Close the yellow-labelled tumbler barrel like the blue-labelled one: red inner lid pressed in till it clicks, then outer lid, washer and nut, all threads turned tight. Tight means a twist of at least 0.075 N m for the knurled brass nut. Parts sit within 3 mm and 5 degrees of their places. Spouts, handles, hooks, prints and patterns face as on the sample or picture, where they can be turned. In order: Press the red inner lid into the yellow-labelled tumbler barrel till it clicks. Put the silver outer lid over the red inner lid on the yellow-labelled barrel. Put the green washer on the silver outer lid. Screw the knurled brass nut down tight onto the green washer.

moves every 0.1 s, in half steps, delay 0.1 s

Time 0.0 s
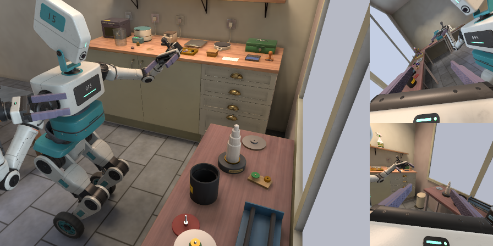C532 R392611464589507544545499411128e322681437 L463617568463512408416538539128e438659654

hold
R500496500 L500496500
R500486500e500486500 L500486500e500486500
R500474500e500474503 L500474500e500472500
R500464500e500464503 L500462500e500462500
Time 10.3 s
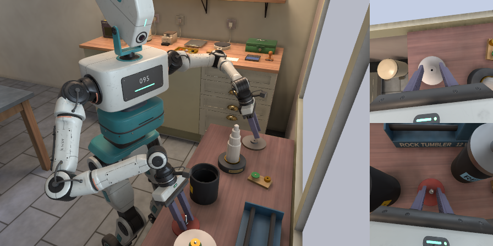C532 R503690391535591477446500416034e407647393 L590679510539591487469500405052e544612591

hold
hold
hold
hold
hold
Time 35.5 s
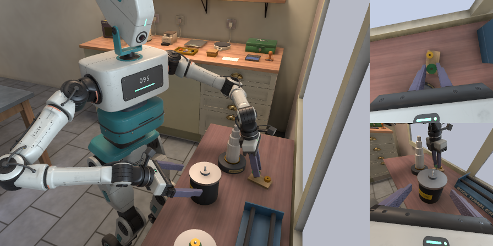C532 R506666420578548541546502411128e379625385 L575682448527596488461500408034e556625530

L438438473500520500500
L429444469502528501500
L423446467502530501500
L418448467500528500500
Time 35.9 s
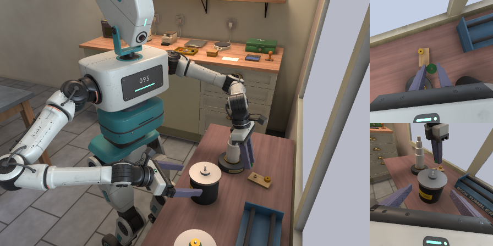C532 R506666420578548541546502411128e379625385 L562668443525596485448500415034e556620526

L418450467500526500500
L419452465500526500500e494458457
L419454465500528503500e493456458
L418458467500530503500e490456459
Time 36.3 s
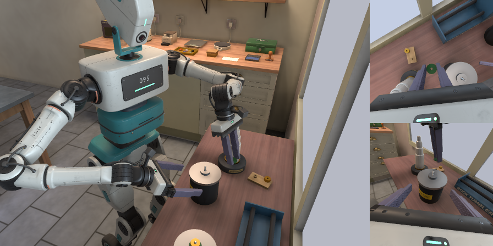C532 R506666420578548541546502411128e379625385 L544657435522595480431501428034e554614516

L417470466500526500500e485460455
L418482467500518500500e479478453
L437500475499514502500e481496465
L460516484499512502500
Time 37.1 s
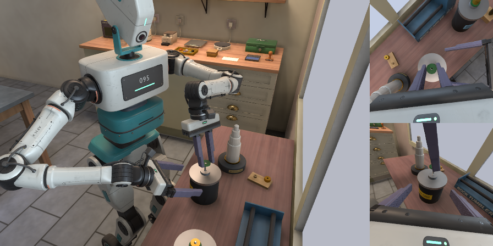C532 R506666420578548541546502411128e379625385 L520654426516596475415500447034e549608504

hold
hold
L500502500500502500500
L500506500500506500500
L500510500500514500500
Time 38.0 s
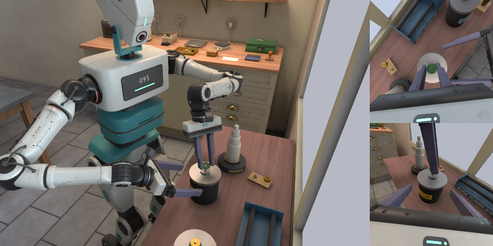C532 R506666420578548541546502411128e379625385 L520656426511596473407500462034e550610507

L498506499500536500500
L500508500500532500500
L500512500500528500500
L500516500501520498500
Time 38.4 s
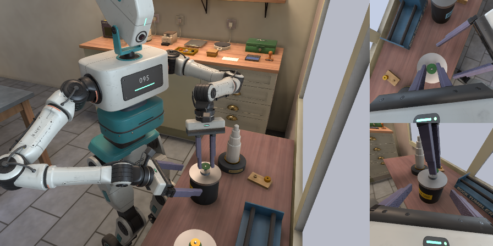C532 R506666421578548541546502411128e379625385 L519656426503595470401500488034e552610510

L500518500
L502512501500502500500
L502512501
L501510498
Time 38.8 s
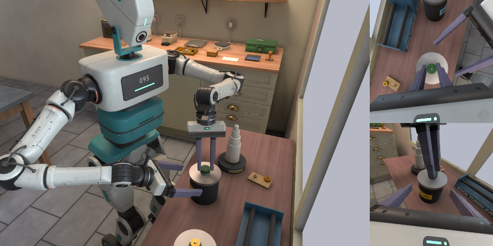C532 R506666420578548541546502411128e379625385 L519660426501596471400500498034e552612511

hold
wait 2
L502500501500500500511
hold
hold
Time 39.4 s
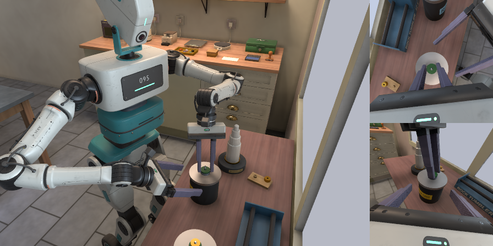C532 R506666420578548541546502411128e379625385 L519661426500596471400500498034e552612511

hold
hold
hold
L498476499502498501500
L504452501503498500500
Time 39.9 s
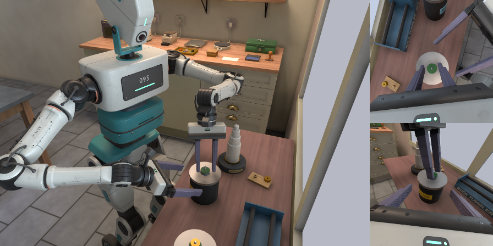C532 R506666420578548541546502411128e379625385 L519661426501596471400500498045e552612511

L527444507504496501500
L553452515507494500500
L575482521509494501500
L586512524509494501497
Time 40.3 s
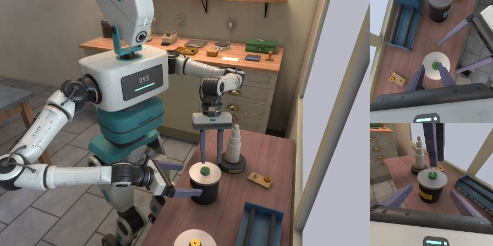C532 R506666420578548541546502411128e379625385 L525650427501597474400500495045e553606511

L589530526510490502500
L586538527512490501500
L585544525512490501500
L586546524512490501500
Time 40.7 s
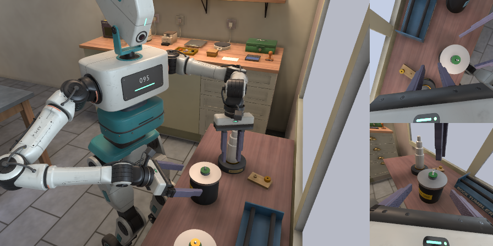C532 R506666421578548541546502411128e379625385 L545655433501598482401499488042e556607517

L584546523510492500500
L582546523510492500500
L582546526510490500500
L582546523512490501497
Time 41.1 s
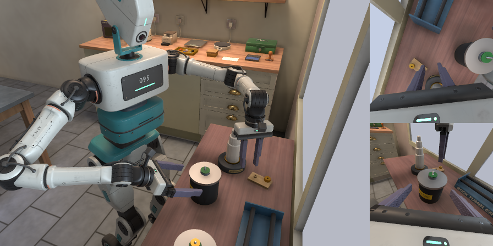C532 R506666420578548541546502411128e379625385 L564666438501600491402499481042e556609518

L580548522512492501497
L573548522510492500497
L553544515506494499500
L530536506
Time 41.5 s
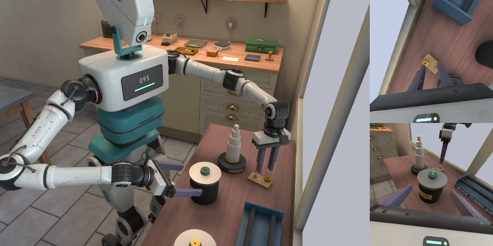C532 R506666420578548541546502411128e379625385 L581676443499600499403499475039e554611513

L513520502
hold
L500500500
hold
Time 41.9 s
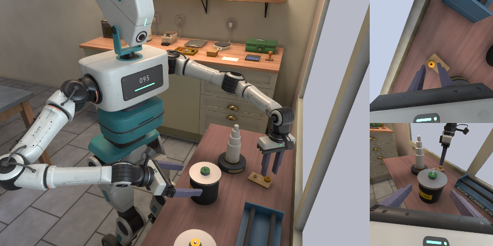C532 R506666420578548541546502411128e379625385 L585681444500600500404500474039e553612511

hold
R515510510498500499500 L501518498
R529520518 L501536498
R537526521500500497500 L501540498
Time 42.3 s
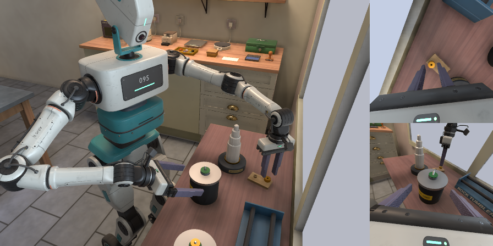C532 R508668422578548541546501411128e381625385 L585684444500600500404500474039e552613511

R539528520e543520498 L500530500500500500482
R538528522 L498518499
R538526519 L500506500
R532524517
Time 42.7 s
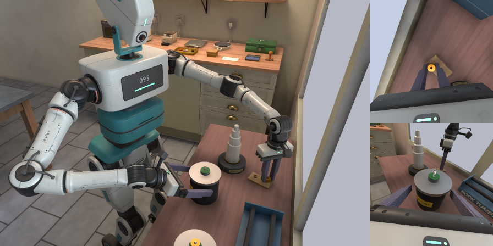C532 R517674427578547541546500411128e390630385 L585690443500600500404500474024e551616510

R525518513
R513510506
R503504502 L500498500500500500495
hold
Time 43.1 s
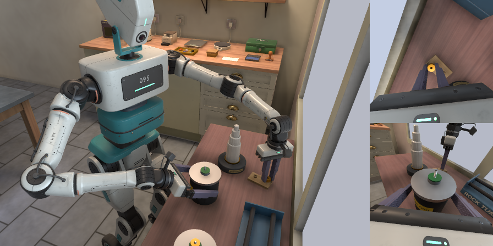C532 R521677429578547541546500411128e396634386 L585690444500600500404500474024e551616510

R498500499500500500478
hold
hold
hold
hold
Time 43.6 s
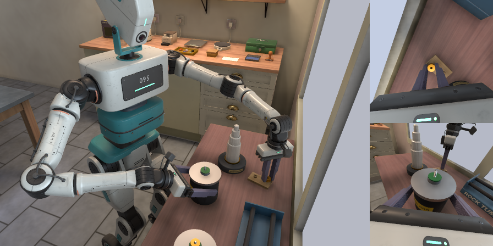C532 R521677429578547541546500411109e396634386 L585689444500600500404500474024e551616510

hold
hold
R500500500500500500495
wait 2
L498472499500498500500
L494442498
L469428493500494500500
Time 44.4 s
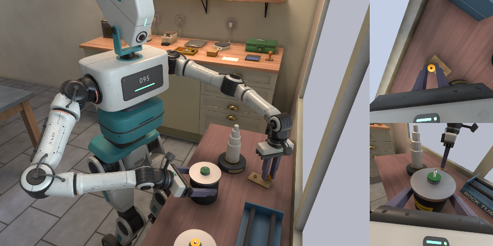C532 R521677429578547541546500411109e396634386 L585685443500600500404500473024e552615511

L438428483500492500500
L419434480502490501500
L411442477500486503500
L407446476500486503500
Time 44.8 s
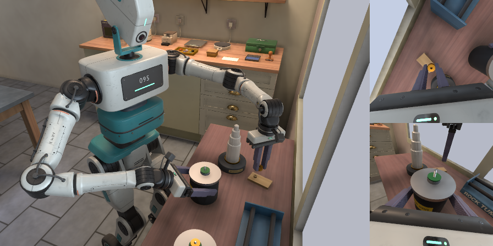C532 R521677429578547541546500411109e396634386 L571670440500600500406500466024e554609513

L407446476502488501500
L407448476502488501500
L405450475499488502500
L405450475499488502500e486468468
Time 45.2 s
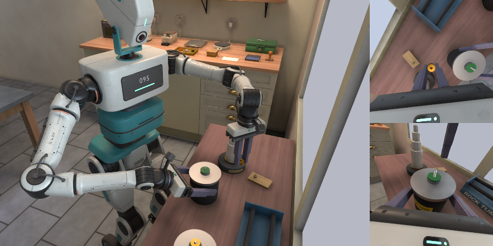C532 R521677429578547541546500411109e396634386 L550658435500600500410500457024e552605509

Re500500500 L405454475502486501500e483452466
L404466474502488501500e476454461
L405482475499490502500
L425502481499492502500
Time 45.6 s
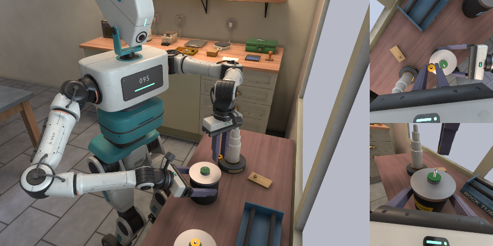C532 R521677429578547541546500411109e396634386 L528650430500600500414500449024e548597502

L450516487
L476522493500498500500
L492518497500498500500
L500510500
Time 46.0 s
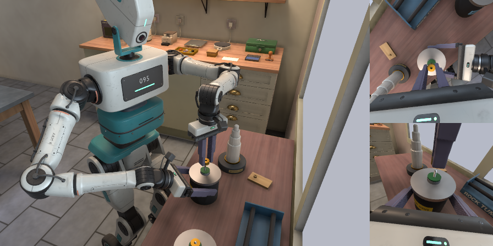C532 R521677429578547541546500411109e396634386 L519653427500600500416500446024e545598497

hold
hold
hold
L500502500500492500500
L500506500500480500500
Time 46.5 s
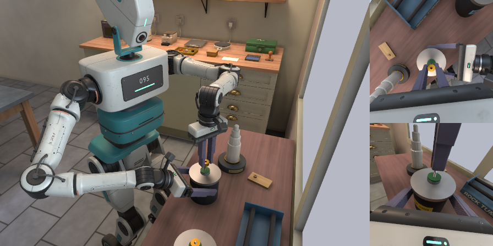C532 R521677429578547541546500411109e396634386 L519654427500600500416500446024e545598497

L500508500500456500500
L500506500500426500500
L500506500500408500500
L500504500500402500500
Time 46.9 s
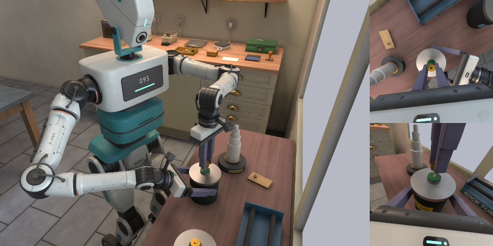C532 R521677429578547541546500411109e396634386 L519655427500600500439500421024e545599497

L500504500500402500500
L500504500500402500500
L500504500500402500500
L501504498500402500500
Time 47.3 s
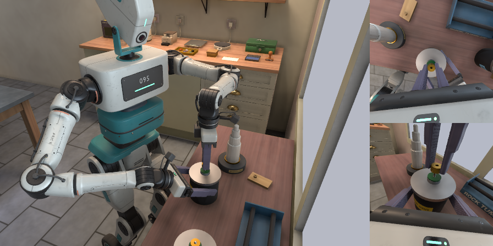C532 R521677429578547541546500411109e396634386 L519656427500600500510500400024e545600497

L501506498500416500500
L501508498500442500500
L501510498500468500500
L501510498500486500500
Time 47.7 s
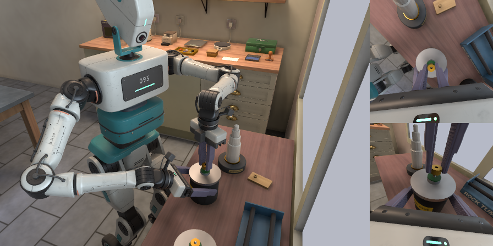C532 R521677429578547541546500411109e396634386 L519657427500600500565500424024e545601497

L501510498
hold
hold
hold
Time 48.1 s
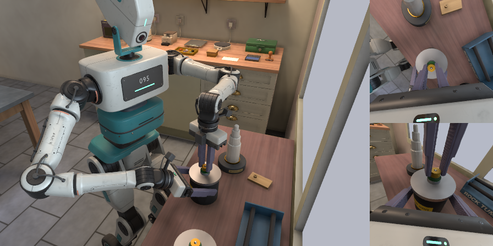C532 R521677429578547541546500411109e396634386 L519659428499600500570501428024e545602497

L502500497498548499500
L502500497498594499500
L502500497500608500500
L501500498500610500500
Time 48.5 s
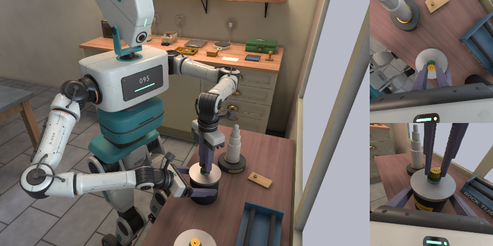C532 R521677429578547541546500411109e396634386 L519659428500600500542501409024e545601497

L501500498498612499500
L501500498500612500500
L501500498499610502500
L501500498499608502500
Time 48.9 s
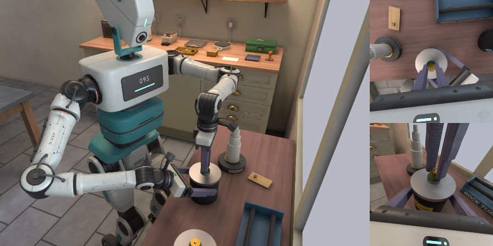C532 R521677429578547541546500411109e396634386 L519659427500600501460501409024e545601497

L501500498500608500500
L503500500497610500500
L503500500499610502500
L503500500500608500500
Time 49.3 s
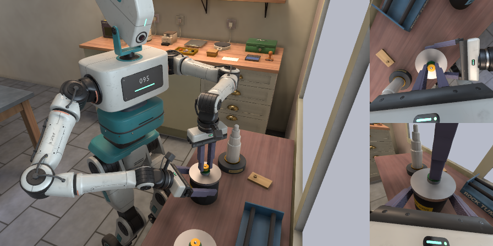C532 R521677429578547541546500411109e396634386 L519659427500600500405500469024e545600497

L503500500500608500500
L503500500500608500500
L503500500500608500500
L503500500500610500500
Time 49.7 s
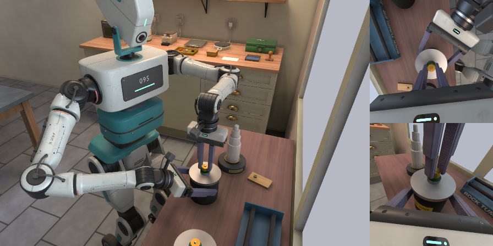C532 R521677429578547541546500411109e396634386 L519659427500600500413500549024e545600497

L503500500500610500500
L503500500500608500500
L504500498500608500500
L504500498500608500500
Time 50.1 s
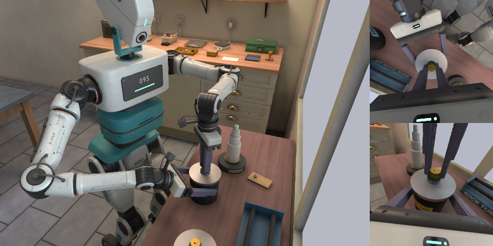C532 R521677429578547541546500411109e396634386 L519659427500600500478500598024e545600497

L504500498500608500500
L504500498500610500500
L504500498500610500500
L504500498498608499500
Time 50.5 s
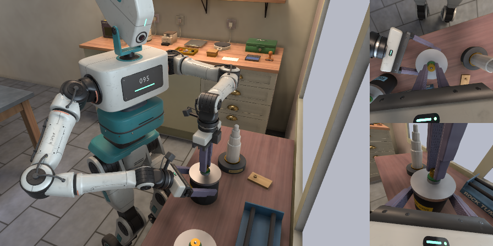C532 R521677429578547541546500411109e396634386 L519659428499600500558500581024e545599497

L504500498498608499500
L504500498500600500510
L502500497498562499500
hold
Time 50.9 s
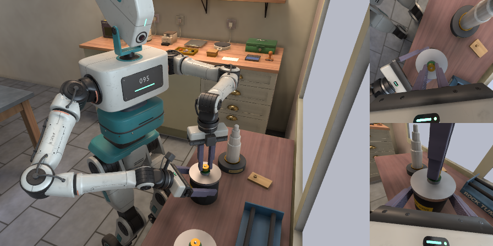C532 R521677429578547541546500411109e396634386 L519659428500600501599500514024e545599497

hold
L500500500500500500500
hold
hold
L500500500500454500500
